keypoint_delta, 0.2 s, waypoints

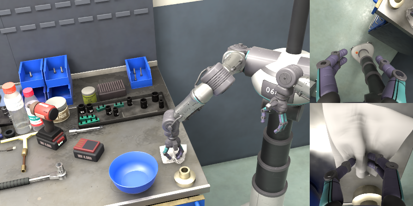R 7 971 996, 2 100 1, 97 -2 25, 18, tips 0 -15 96, 8 15 97, -8 14 97. L 314 753 891, -23 97 -12, -59 -5 80, 45, tips 0 29 96, 8 -27 97, -8 -28 97. Camera 985, -4 58 81, 100 7 0

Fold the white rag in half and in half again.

R492502498479500495521500505t500488500i500511500m500513500 L500500500497499504501499496t500500501i500500500m500500500
